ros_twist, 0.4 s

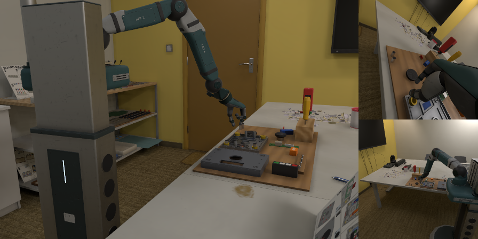R 490 -463 76, 12 -4 -99, 59 -80 10, 10, tips 15 29 124, 15 64 126, 6 43 74. Base. Camera -902 -705 416, 91 35 -22, 36 -93 -1

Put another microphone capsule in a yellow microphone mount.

twist: {linear: {x: 0.209, y: -0.006, z: -0.003}, angular: {x: 0.32, y: -0.38, z: -0.33}}
gripper: {position: 0.009}
thumb: {thumb_x: 0.000, thumb_y: 0.000, thumb_z: 0.000}
index: {index_x: 0.000, index_y: 0.000, index_z: 0.000}
middle: {middle_x: 0.000, middle_y: 0.000, middle_z: 0.000}
cmd_vel: {linear: {x: 0.000, y: 0.000}, angular: {z: 0.000}}
